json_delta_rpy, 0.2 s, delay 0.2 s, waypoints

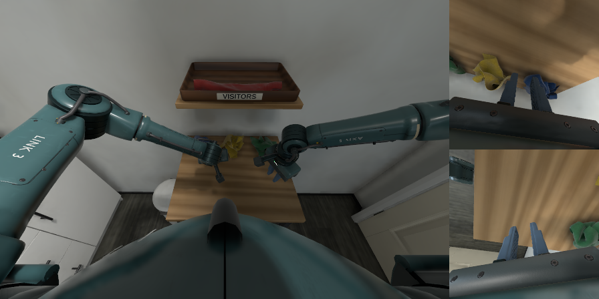R 409 -180 120, 10 0 -99, 88 46 9, 23. L 525 43 77, 58 0 -82, -9 99 -6, 23. Base. Head 0 48. Camera 108 0 597, 67 0 -74, 0 -100 0

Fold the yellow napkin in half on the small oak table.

{"right": {"position": {"x": 12.2, "y": 5.6, "z": -22.6}, "rotation": {"roll": -0.4, "pitch": 2.6, "yaw": 6.5}}, "left": {"position": {"x": 80.2, "y": -14.3, "z": -18.8}, "rotation": {"roll": 0.9, "pitch": 1.6, "yaw": -1.4}}, "base": {"forward": 0.2, "left": -0.3, "turn_left": 0.0}, "head": {"pan": 0.1, "tilt": -0.1}}
